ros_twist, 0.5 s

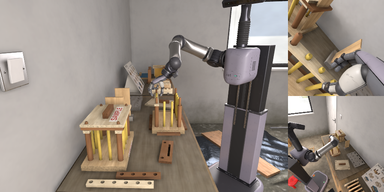R 575 -194 191, 3 0 -100, 76 -65 3, 35, tips 12 15 105, 20 63 105, 5 63 105, -8 34 55. Base. Camera 1243 582 483, -57 -77 -28, -80 60 -2

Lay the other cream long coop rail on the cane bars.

twist: {linear: {x: 0.002, y: 0.000, z: 0.152}, angular: {x: 0.00, y: 0.00, z: 0.00}}
gripper: {position: 0.026}
thumb: {thumb_x: 0.001, thumb_y: 0.013, thumb_z: -0.002}
index: {index_x: 0.000, index_y: -0.004, index_z: 0.000}
middle: {middle_x: 0.000, middle_y: -0.008, middle_z: -0.002}
ring: {ring_x: 0.000, ring_y: 0.000, ring_z: 0.000}
cmd_vel: {linear: {x: 0.000, y: 0.000}, angular: {z: 0.000}}
